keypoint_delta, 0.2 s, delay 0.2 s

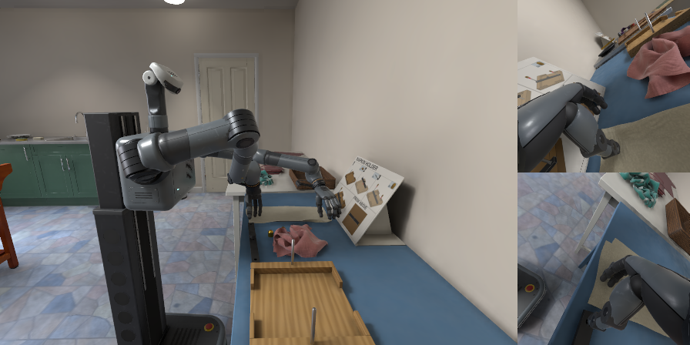R -36 465 1048, -1 96 -29, 14 29 95, 64, tips 17 6 124, 27 87 125, 6 86 125, -16 87 121. L 301 466 1042, 9 95 -29, -32 31 89, 64, tips 17 -6 124, 27 -87 125, 6 -86 125, -16 -87 121. Base. Camera 502, 0 25 97, 100 0 0

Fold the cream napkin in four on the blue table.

R505461486485503505506500510t500500500i500499500m500500500r500500500 L495460490492501508511503505t500500500i500500500m500500500r500499500 B500500500
